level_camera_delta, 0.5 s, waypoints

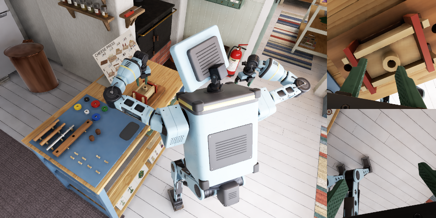R 587 954 1044, 0 100 1, 95 0 32, 110. L -105 944 1030, 0 100 0, 93 0 36, 45. Base. Camera 1892, 3 76 65, 100 -4 0

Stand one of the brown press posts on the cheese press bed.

R500499500499501500500 L500500500500500500500 B481573451
